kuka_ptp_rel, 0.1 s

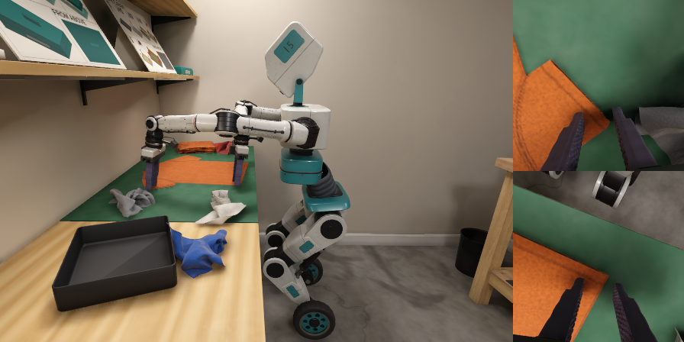R joints 100 -17 -92 84 -87 85 -96, 329 177 20, 11 4 -99, -30 96 0, 41. L joints 100 23 -112 44 -73 76 -161, 671 267 20, 16 0 -99, 0 100 0, 40. Torso joints 223. Base. Camera 172 1336 443, 6 -95 -31, -100 -7 2

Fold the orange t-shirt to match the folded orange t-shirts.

R: PTP_REL {A1 -0.09, A2 0.00, A3 -0.12, A4 0.01, A5 -0.07, A6 -0.10, A7 0.01}
L: PTP_REL {A1 -0.27, A2 -0.09, A3 0.00, A4 -0.23, A5 -0.04, A6 -0.19, A7 -0.12}
